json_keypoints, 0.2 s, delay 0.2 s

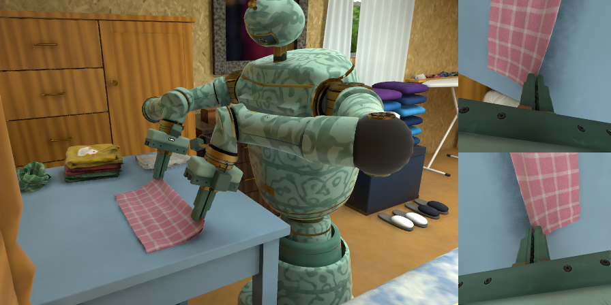R 485 -80 863, 36 10 -93, 93 0 37, 2. L 487 186 860, 37 -9 -93, -93 0 -37, 2. Base. Camera 757 789 1204, -48 -83 -30, -87 50 -1
{"right": {"points": [441.8, -91.7, 974.6, 475.1, -80.0, 859.3, 495.8, -80.0, 867.5]}, "left": {"points": [443.1, 196.1, 971.6, 476.7, 185.7, 856.3, 497.3, 185.6, 864.5]}, "base": [0.0, 0.0, 0.000]}

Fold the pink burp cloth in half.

{"right": {"points": [415.7, -91.7, 955.3, 450.2, -80.6, 840.4, 470.4, -80.5, 848.6]}, "left": {"points": [417.7, 195.9, 953.2, 450.9, 185.5, 837.8, 472.0, 185.4, 846.1]}, "base": [0.0, 0.2, 0.000]}
